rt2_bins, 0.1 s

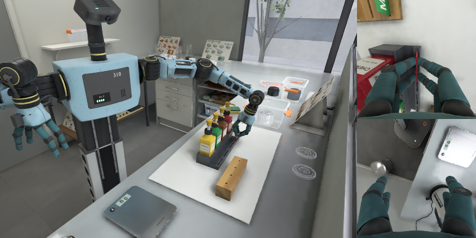R 280 -299 303, 0 0 -100, 83 56 0, 112, tips 19 -66 131, 19 66 131, -19 66 131, -19 -66 131. L 395 573 65, -23 -14 -96, 93 27 -26, 0, tips 19 7 131, 19 -7 131, -19 -6 131, -19 8 131. Base. Camera 956 -350 667, -67 59 -45, 66 76 0

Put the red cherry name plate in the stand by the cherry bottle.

0 128 128 128 128 128 128 0 128 128 128 128 128 128 128 128 128 128 128 128 128 127 126 132 128 128 255 128 128 128 128 128 128 128 128 128 128 128 128 128 128 128
